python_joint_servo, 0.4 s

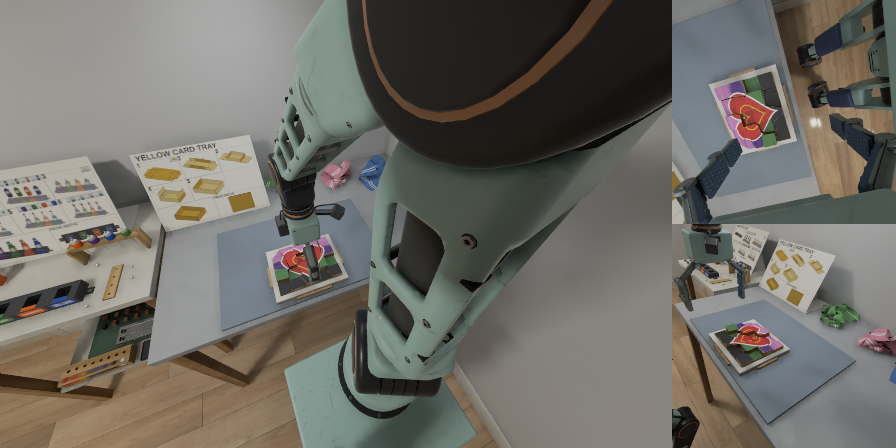R joints 27 -2 34 138 2 44 -81, 320 42 200, 1 0 -100, -100 6 -1, 138. Torso joints 372. Base. Camera -9 103 705, 60 -27 -75, -41 -91 0
arm.servo_j([0.463, -0.038, 0.592, 2.402, 0.036, 0.765, -1.410])
arm.gripper.move(0.138)
torso.move(0.372)
base.move(0.000, 0.000, 0.000)

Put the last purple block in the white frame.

finish()
